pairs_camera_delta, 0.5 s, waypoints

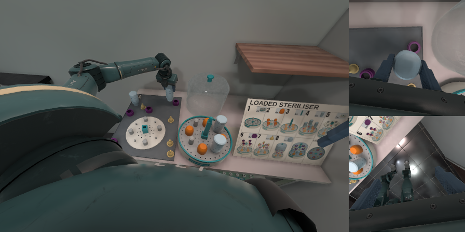R 394 85 244, 0 66 75, 80 45 -39, 110. L -30 -171 729, 12 38 92, 93 28 -24, 50. Base. Head 36 49. Camera 597, 0 -66 -75

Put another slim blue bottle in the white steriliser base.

R: position x=+0 y=+0 z=+0 | L: position x=+90 y=+63 z=-121 rotation rx=-0.3 ry=+22.5 rz=+25.2 grip=-4
